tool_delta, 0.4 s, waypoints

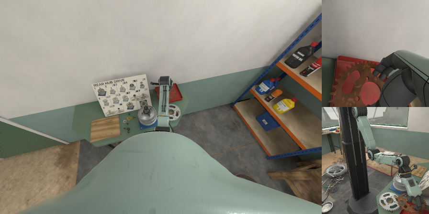R 46 763 643, -1 100 -2, 32 2 95, 74, tips 19 10 149, 30 103 150, 8 103 150, -14 52 68. Base. Head -3 58. Camera 894, 0 85 53, 100 0 0

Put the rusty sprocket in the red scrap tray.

R500553546498500505485t503533495i499485499m500484498r500500500 B500500500
